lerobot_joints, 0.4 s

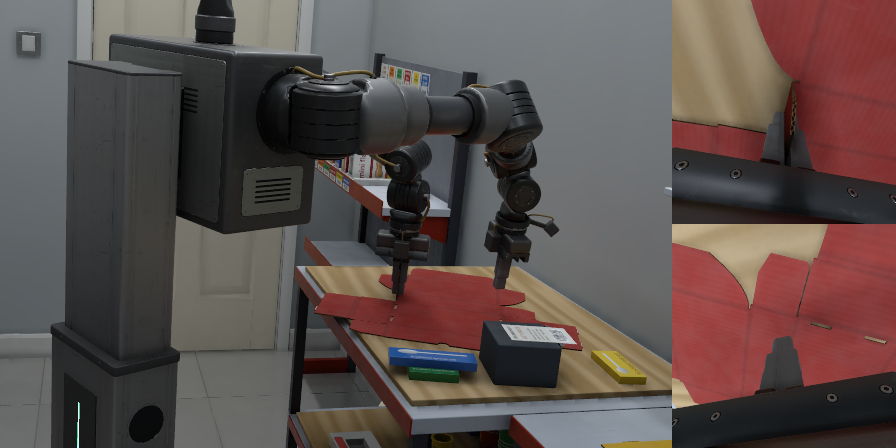R joints 93 10 -127 56 -50 23 -8, 682 -172 85, 9 14 -99, -45 -88 -17, 0. L joints 89 -8 -123 60 -60 15 20, 573 10 37, 0 0 -100, 60 -80 0, 3. Torso joints 806. Base. Camera -795 -1184 599, 68 70 -23, 73 -68 8
{"right_j1.pos": 93.4, "right_j2.pos": 10.2, "right_j3.pos": -127.1, "right_j4.pos": 55.8, "right_j5.pos": -49.9, "right_j6.pos": 23.4, "right_j7.pos": -8.2, "right_grip.pos": 0, "left_j1.pos": 88.7, "left_j2.pos": -8.5, "left_j3.pos": -123.5, "left_j4.pos": 60.3, "left_j5.pos": -59.9, "left_j6.pos": 14.8, "left_j7.pos": 20.1, "left_grip.pos": 2, "t1.pos": 806.4, "forward.pos": 0.0, "left.pos": 0.0, "turn_left.pos": 0.0}

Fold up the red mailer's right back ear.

{"right_j1.pos": 94.1, "right_j2.pos": 10.3, "right_j3.pos": -128.8, "right_j4.pos": 55.4, "right_j5.pos": -53.6, "right_j6.pos": 25.2, "right_j7.pos": -23.2, "right_grip.pos": 0, "left_j1.pos": 88.3, "left_j2.pos": -6.8, "left_j3.pos": -126.8, "left_j4.pos": 52.4, "left_j5.pos": -58.7, "left_j6.pos": 19.8, "left_j7.pos": -4.5, "left_grip.pos": 0, "t1.pos": 806.6, "forward.pos": 0.1, "left.pos": 0.0, "turn_left.pos": 0.0}
